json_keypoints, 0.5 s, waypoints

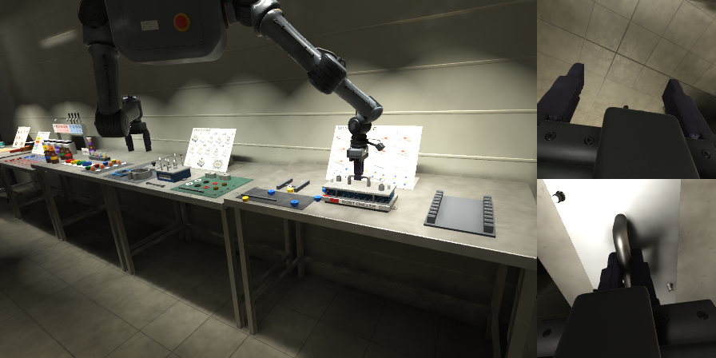R 151 -623 117, -1 0 -100, 85 -52 -1, 14. L 341 361 260, 0 0 -100, -29 -96 0, 94. Base. Camera -1034 -328 505, 95 6 -30, 4 -100 -8
{"right": {"points": [151.2, -623.2, 236.9, 136.2, -614.3, 117.0, 164.9, -631.7, 116.8]}, "left": {"points": [341.5, 360.9, 379.7, 324.5, 306.7, 259.6, 358.1, 415.7, 259.8]}, "base": [0.0, 0.0, 0.000]}

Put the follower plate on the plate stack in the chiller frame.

{"right": {"points": [151.5, -625.0, 236.9, 127.8, -611.3, 117.0, 173.6, -639.1, 116.7]}, "left": {"points": [341.8, 360.4, 379.5, 324.8, 306.2, 259.5, 358.4, 415.1, 259.6]}, "base": [-0.1, -0.2, 0.000]}
